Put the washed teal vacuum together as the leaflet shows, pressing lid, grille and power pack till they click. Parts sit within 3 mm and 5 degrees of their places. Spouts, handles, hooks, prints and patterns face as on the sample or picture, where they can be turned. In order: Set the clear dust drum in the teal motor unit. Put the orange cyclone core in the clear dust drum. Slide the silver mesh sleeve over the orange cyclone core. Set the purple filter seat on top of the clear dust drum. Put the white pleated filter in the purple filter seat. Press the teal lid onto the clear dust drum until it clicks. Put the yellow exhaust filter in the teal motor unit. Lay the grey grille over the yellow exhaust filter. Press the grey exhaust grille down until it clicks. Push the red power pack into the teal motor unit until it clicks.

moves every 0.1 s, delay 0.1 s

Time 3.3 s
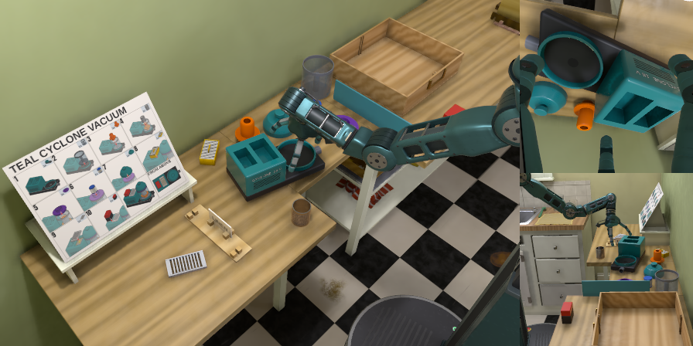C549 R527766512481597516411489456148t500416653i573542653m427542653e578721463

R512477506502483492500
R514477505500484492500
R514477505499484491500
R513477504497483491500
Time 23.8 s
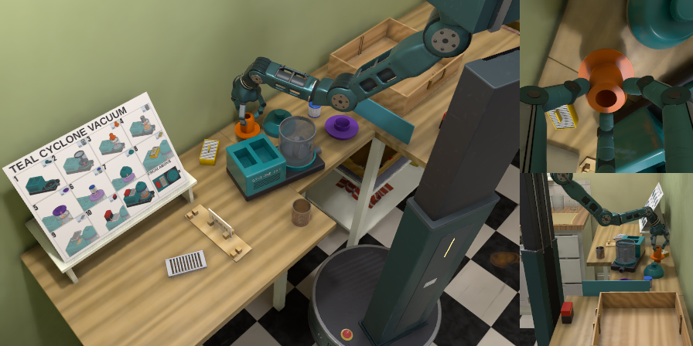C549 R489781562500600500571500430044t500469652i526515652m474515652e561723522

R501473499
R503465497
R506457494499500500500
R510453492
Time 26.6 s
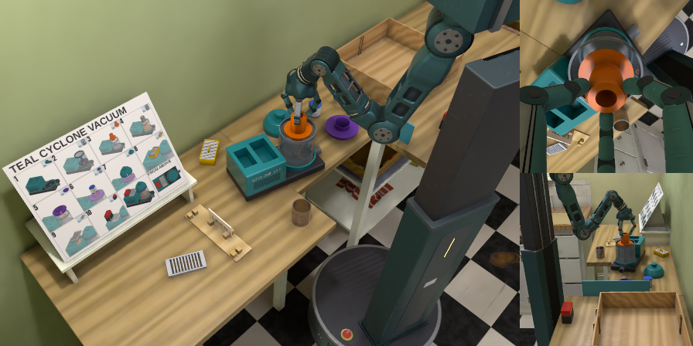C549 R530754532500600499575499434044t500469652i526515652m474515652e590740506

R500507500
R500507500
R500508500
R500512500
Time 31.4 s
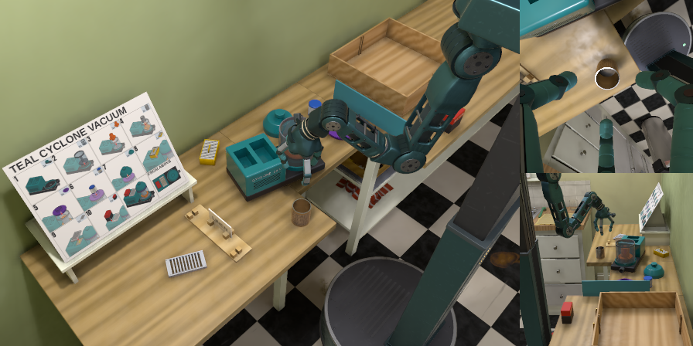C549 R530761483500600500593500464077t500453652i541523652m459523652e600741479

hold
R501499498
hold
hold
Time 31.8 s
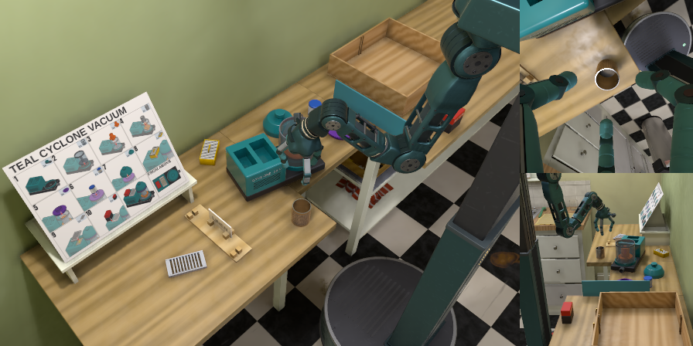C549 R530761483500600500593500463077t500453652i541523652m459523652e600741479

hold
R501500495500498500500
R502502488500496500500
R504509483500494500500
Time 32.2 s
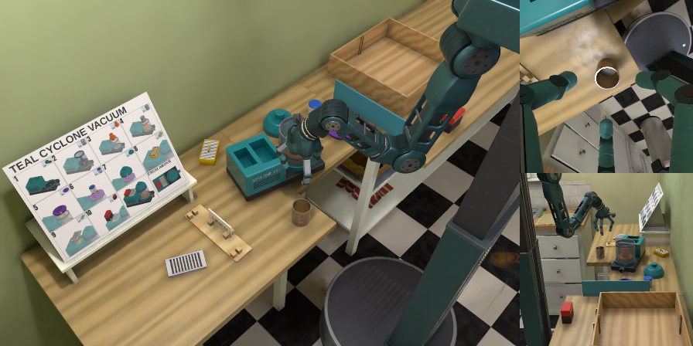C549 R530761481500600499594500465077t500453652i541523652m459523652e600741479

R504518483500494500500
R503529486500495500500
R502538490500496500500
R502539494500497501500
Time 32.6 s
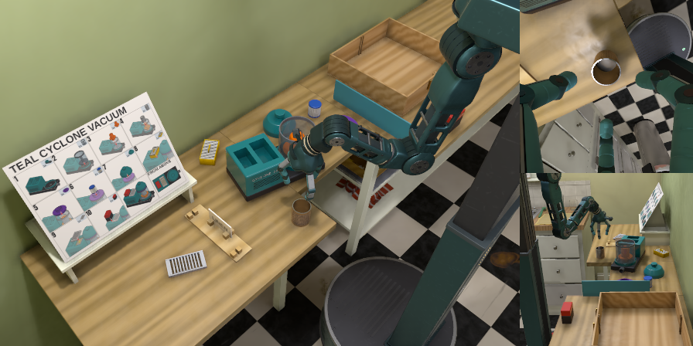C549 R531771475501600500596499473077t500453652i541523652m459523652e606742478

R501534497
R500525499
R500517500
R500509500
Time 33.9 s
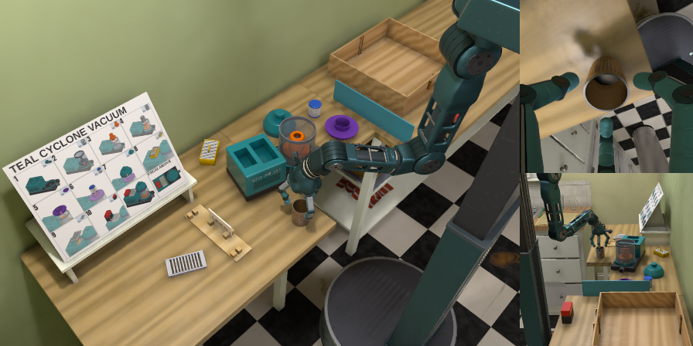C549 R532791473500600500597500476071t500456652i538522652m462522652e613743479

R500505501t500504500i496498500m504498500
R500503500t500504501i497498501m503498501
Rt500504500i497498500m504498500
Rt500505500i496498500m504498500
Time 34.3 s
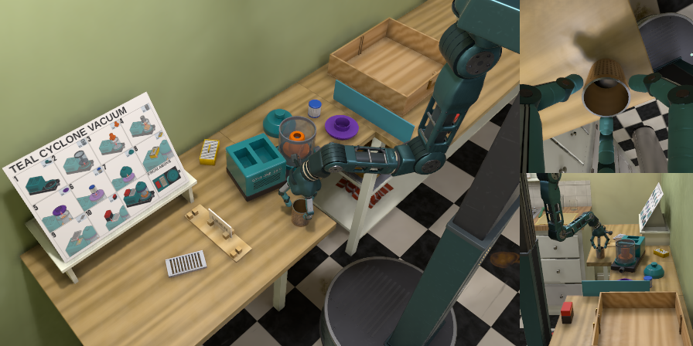C549 R532793474500600500597500476059t500461653i533519652m467519652e614743479

Rt500505500i496498500m504498500
Rt500500501i499500500m500500501
R500499500t500503499i496498499m504498499
R500493500t500506498i492495498m509495497
R500484500t500509497i489493497m512493496
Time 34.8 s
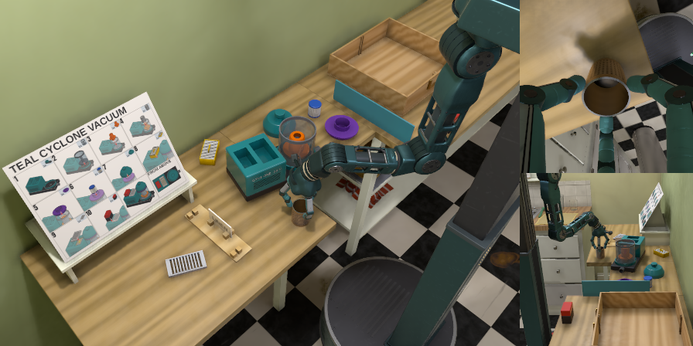C549 R532793474500600500597500476055t500464653i531518652m469518653e614743479

R499473501500501500500i489494496
R499464503
R498455506500502499500
R496451510500504499500
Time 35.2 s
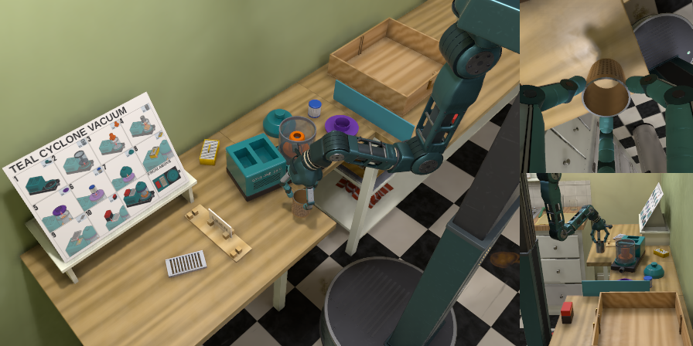C549 R532780474500600500597500475053t500465652i530517652m470517652e612742479

R494451516500506500500
R493453522500507500500
R492458529500509499500
R491463535500511499500
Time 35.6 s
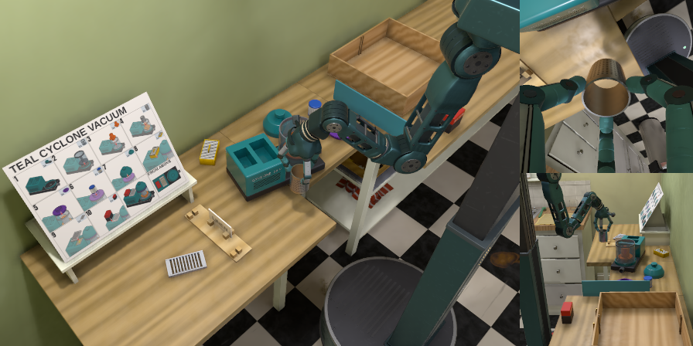C549 R529759482499600500594500466053t500465652i530517652m470517652e601741478

R492470541500513500500
R494477546500514500500
R497484550500515500500
R499489551501515500500
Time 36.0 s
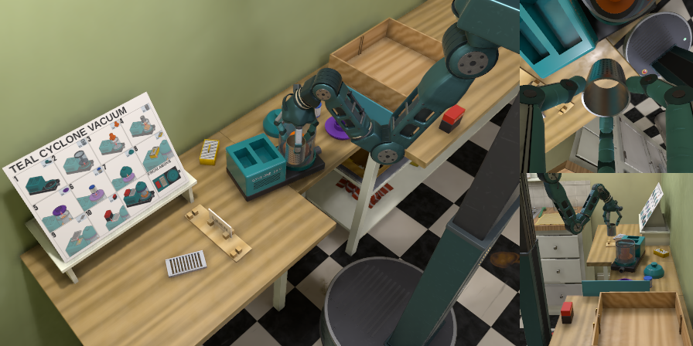C549 R526747501499600499585500448053t500465652i530517652m470517652e587737483

R503493551501515499500
R506496551501515499500
R507501546501513500500
R508504539501511501500
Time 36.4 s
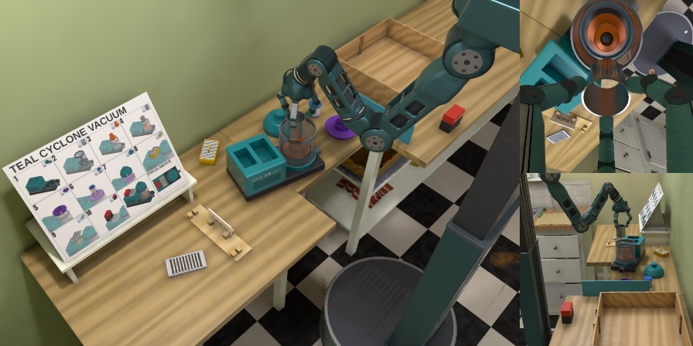C549 R527745523500600499571499430053t500465652i530517652m470517652e582734493

R507508526500508500500
R504509514500504500500
R501507505
R500502501501501500500
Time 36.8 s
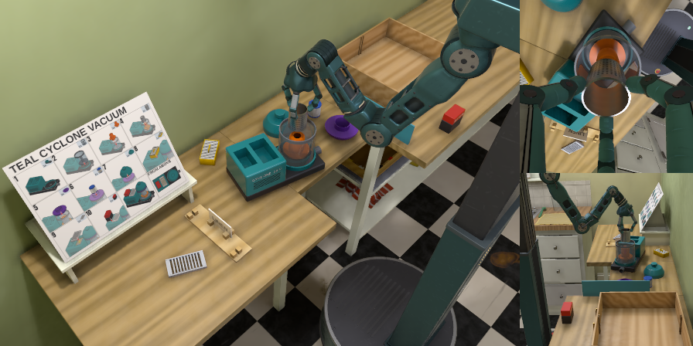C549 R530748533500600499564499423053t500465652i530517652m470517652e584734497

R500500500
hold
R500501499
R501506499
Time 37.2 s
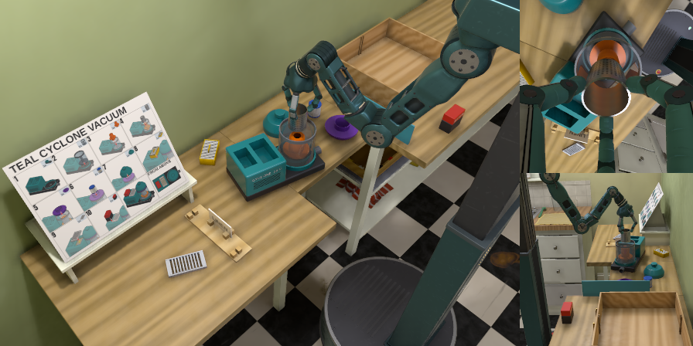C549 R530748533500600500563500423053t500465652i530517652m470517652e584734497

R502513498
R502517498
R501517499
R500514500
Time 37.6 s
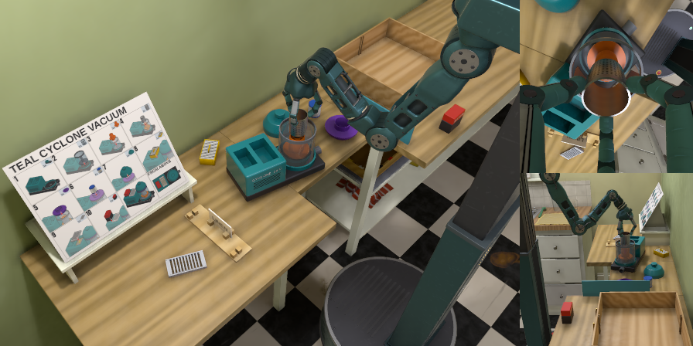C549 R530754533500600500563500423053t500465652i530517652m470517652e587736495

R500511500
R500508500
R500507500
R500507500
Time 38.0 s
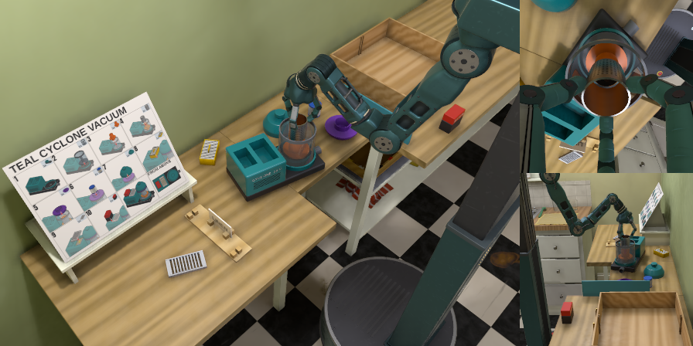C549 R530759533500600500563500423053t500465652i530517652m470517652e590737493

R501509500
R500511500
R500514500
R500515500
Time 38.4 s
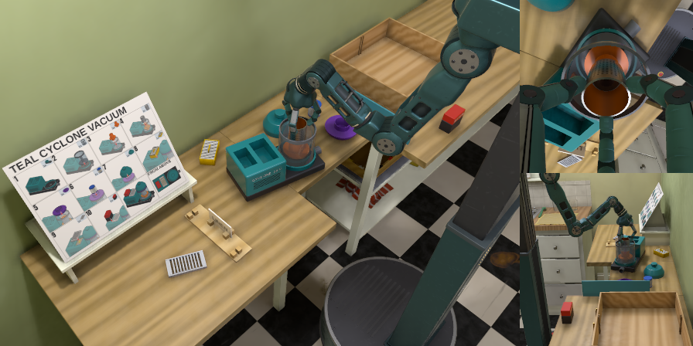C549 R530763533500600500563500423053t500465652i530517652m470517652e592738493

R501513500
R500510500
R500506500500500501500
R500503500
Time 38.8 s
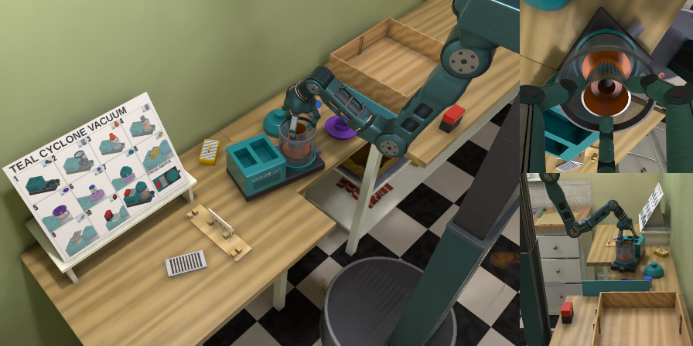C549 R530769533500600500563500423053t500465652i530517652m470517652e594739491

hold
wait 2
Rt500504499i495498499m505496498
R500499500t500501500i499500500m501500500
R500498500t500499500i501500500m499500500
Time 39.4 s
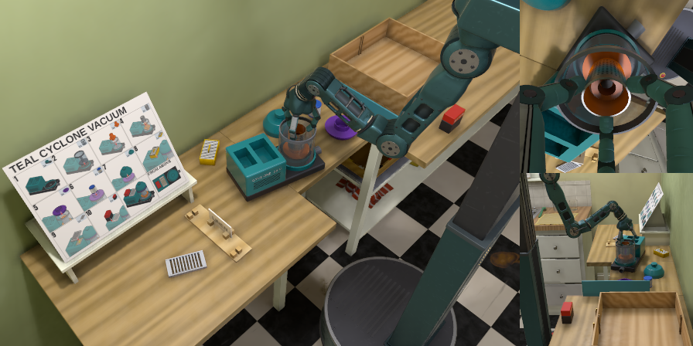C549 R530769533499600499563500423054t500464652i530517652m470518652e595739491

R500497500t500498500i501501500m499501500
R500497500t500498500i502501500m498501500
R499496500t500498500
Ri502501500m498501500
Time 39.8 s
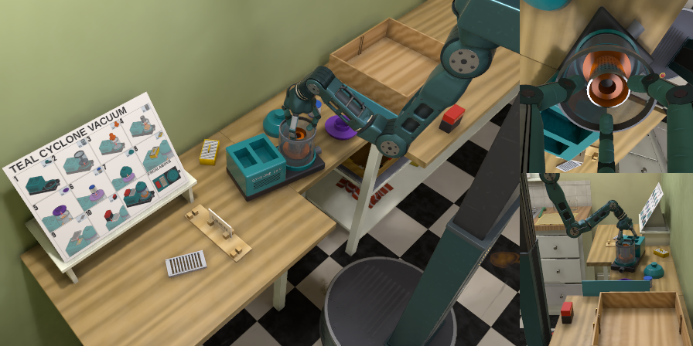C549 R530768533499600499563500423058t500462653i532518652m468519653e594739491

hold
hold
hold
R501492500
R501484500t500498500i503501500m498501500
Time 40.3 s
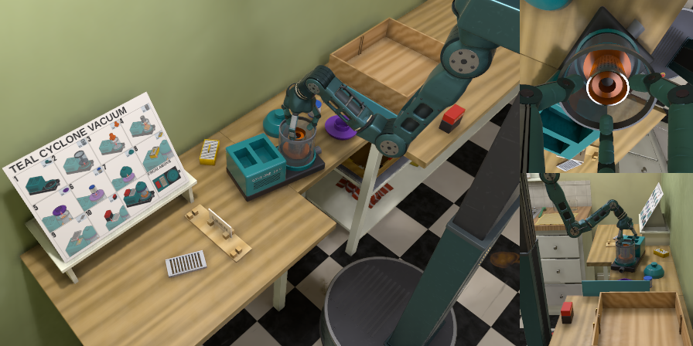C549 R530767533499600499563500423061t500461653i533519652m466520653e594739491

R503478505500501500500t500492500i507504500m493504500
R507477512500504499500i507504500
R514482523500508499500
R522489533500511500500
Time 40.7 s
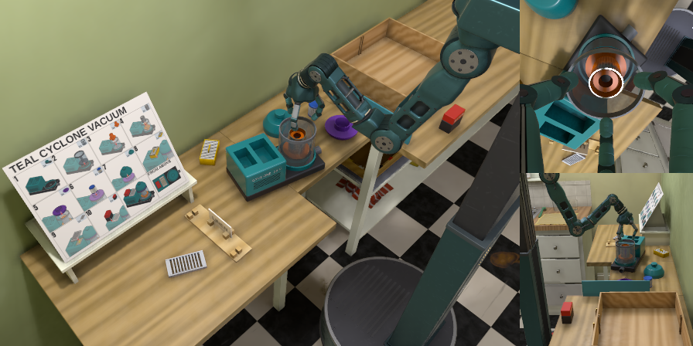C549 R532758536499600500560500420075t500454653i539523652m461523653e591737494

R529496539500513500500
R534501541500514500500
R537506540500514499500
R538509537501514499500
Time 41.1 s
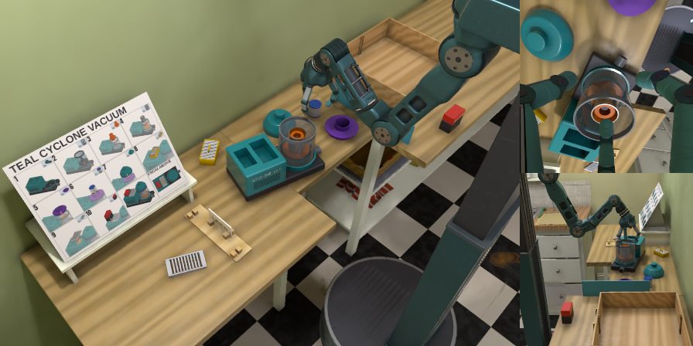C549 R545757553499600499543500410077t500453653i541523652m460523653e593737500

R539514534501514499500
R539519530501514500500
R537526526501513500500
R535533522500511500500
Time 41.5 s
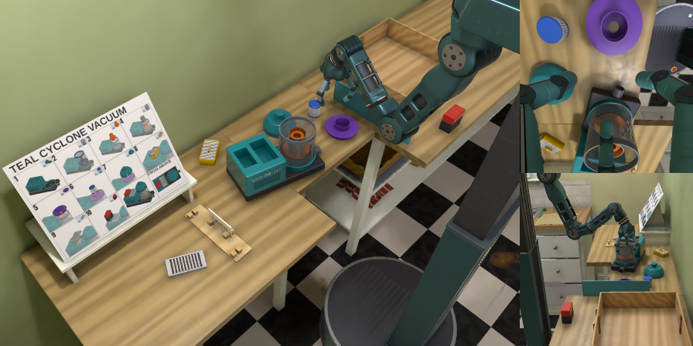C549 R562764568499600500523500403077t500453653i541523652m460523653e599737503

R530540517500509499500
R524545513501507499500
R515544508501505500500
R509541504501503500500
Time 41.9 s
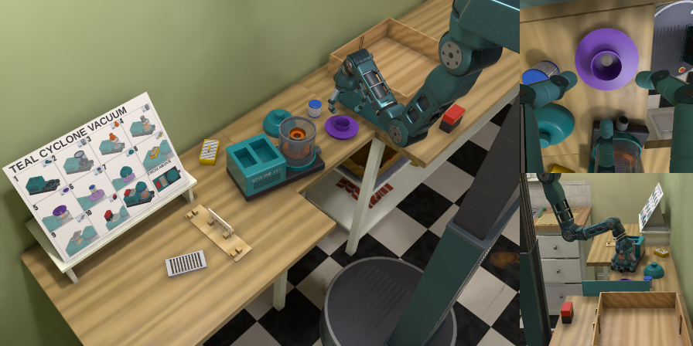C549 R574782575500600499511499401077t500453653i541523652m460523652e605739501

R504532502
R501521500
R500510500
hold
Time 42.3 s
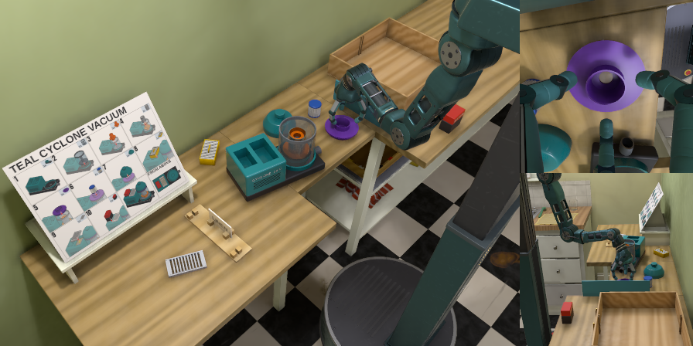C549 R576794575500600500509500400077t500453653i541523652m460523652e607740499

hold
hold
R498504499t500505500i496498500m504498500
R497509498t500504499i495497499m505497499
R498512499t500502500i498499500m502499500
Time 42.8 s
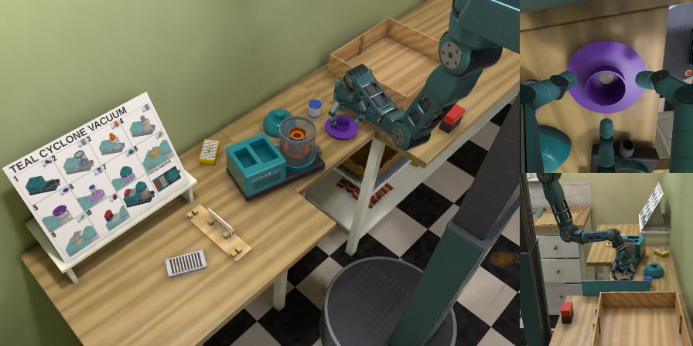C549 R576795575500600500509500400075t500454653i540523652m460523653e607740499

R500513500t500502500i498499500m502499500
R500511500t500506499i493496499m507496499
R500509500t500504500i496498500m504498500
R500505500t500504500i496498500m504498500
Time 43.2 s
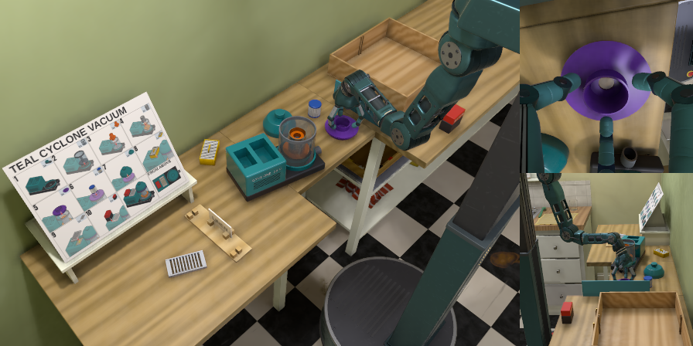C549 R575800575500600500509500400065t500459652i536521652m465520652e607740499

R500502500t500504501i497498501m503498501
R500501500
Rt500505500i496498500m504498500
Rt500503499m503498499
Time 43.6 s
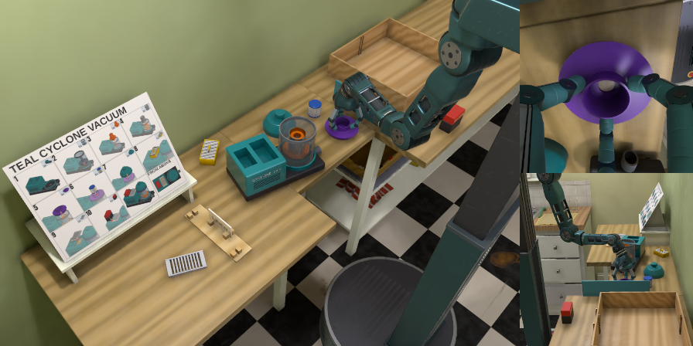C549 R575802575500600500509500400056t500464653i531518652m469518653e607740499

Rt500507498i491495497m510494497
R500499500t500512496i484491494m516491494
R500493500t500513496i483490494m517490494
R499484499
R499473499
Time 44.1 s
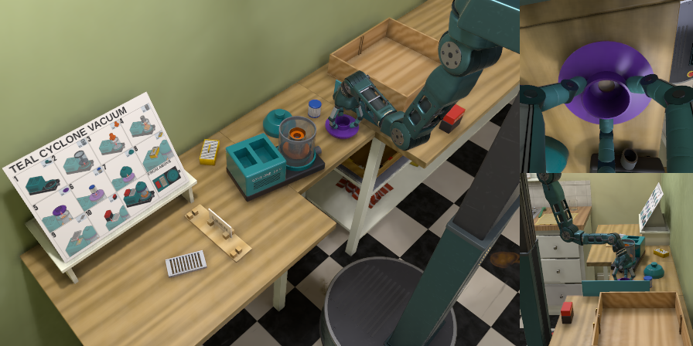C549 R575800575500600500509500400052t500466652i530517652m471517652e607740499

R497463498
R493455497500498500500
R489451495500496500500
R483451491499495500500
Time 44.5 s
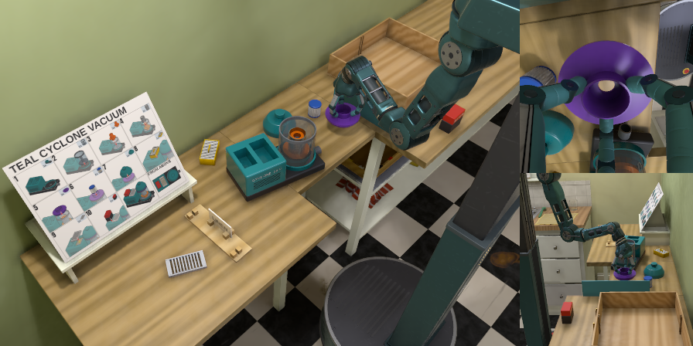C549 R573783574500600501511501401052t500466652i530517652m471517652e606740499

R478454488499494500500
R473459484499492499500
R468465479500490500500
R464472474500488500500
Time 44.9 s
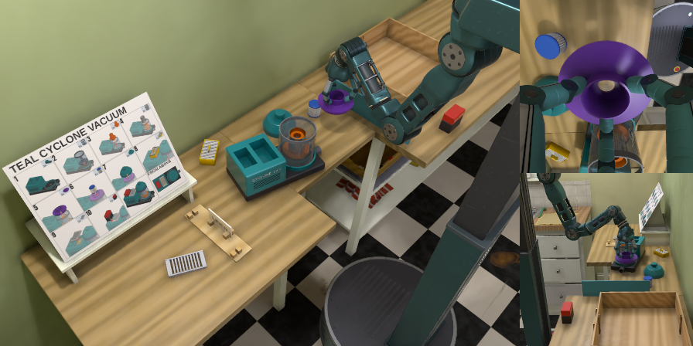C549 R563764568500600500521500402052t500466652i530517652m471517652e601738503

R463477471499487500500
R463483467499487500500
R463488464499486500500
R465493462499486500500
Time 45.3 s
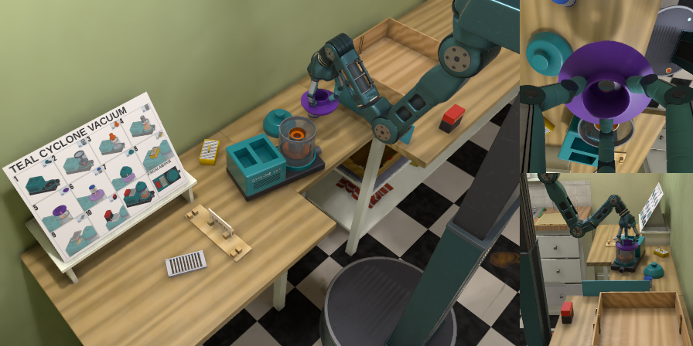C549 R547755554500600500540500408052t500466652i530517652m471517652e593736502

R467496461500486500500
R472501462500487501500
R478504466499489501500
R485507477499492500500
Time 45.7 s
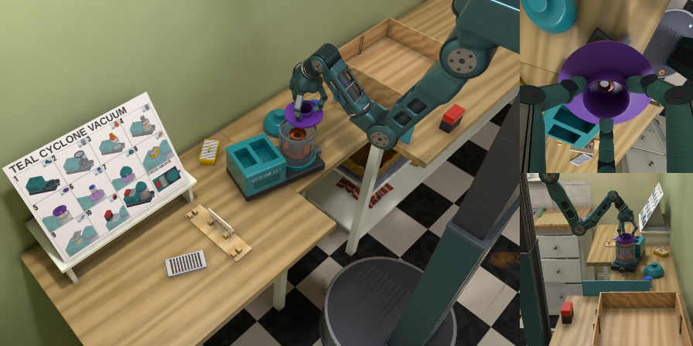C549 R534754538500600500558500418052t500466652i530517652m471517652e589736497

R492508487500496500500
R497507495
R499504499499499501500
hold
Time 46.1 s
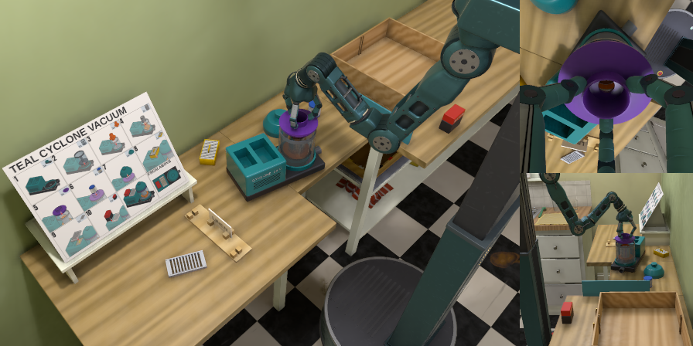C549 R530757532500600500562500422052t500466652i530517652m471517652e589737494

hold
hold
R500503500
R500505500
R500505500
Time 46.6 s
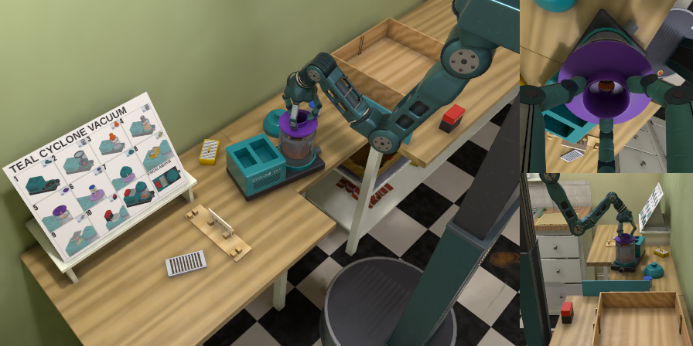C549 R530757532500600500563500422052t500466652i530517652m471517652e590737494

R500505500
R500506500
R500506500
R500506500
